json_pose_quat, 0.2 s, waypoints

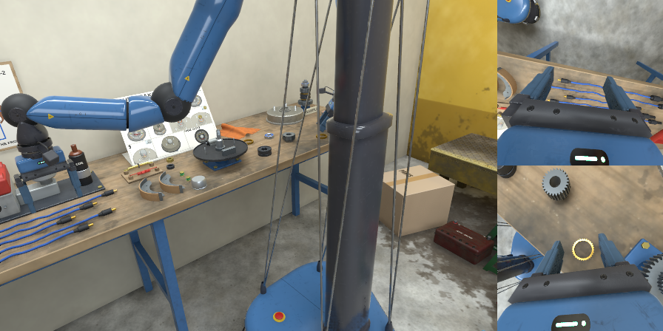R 346 -380 57, 39 42 -82, 73 -69 0, 67. L 242 703 181, 0 0 -100, 0 100 0, 94. Base. Camera -630 731 569, 74 -52 -43, -61 -79 -8
{"right": {"position": [0.346, -0.380, 0.057], "rotation": [0.121, -0.875, -0.377, -0.277], "gripper": 0.067}, "left": {"position": [0.242, 0.703, 0.181], "rotation": [0.000, 0.000, -1.000, 0.000], "gripper": 0.094}, "base": [0.000, 0.000, 0.000]}

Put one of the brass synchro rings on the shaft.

{"right": {"position": [0.346, -0.380, 0.032], "rotation": [0.121, -0.876, -0.377, -0.276]}}
